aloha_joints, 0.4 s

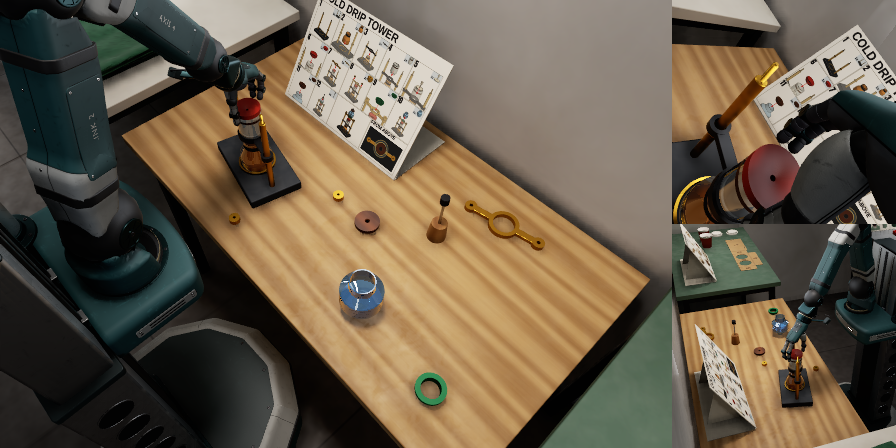R joints -24 9 136 -2 0, 453 188 205, 0 0 -100, 92 40 0, 72, tips 15 3 125, 24 90 125, 6 90 125. Torso joints 588. Base. Camera 15 -549 966, 39 41 -82, 72 -69 0
[-0.411, 0.149, 2.379, -0.032, 0.005, 0.75, 0.015, 0.003, 0.125, 0.024, 0.090, 0.125, 0.006, 0.090, 0.125, 0.588, 0.000, 0.000, 0.000]

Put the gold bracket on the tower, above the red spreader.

[-0.355, 0.116, 2.264, 0.115, 0.003, 0.75, 0.015, 0.003, 0.124, 0.024, 0.091, 0.125, 0.006, 0.090, 0.125, 0.588, 0.000, 0.000, 0.000]
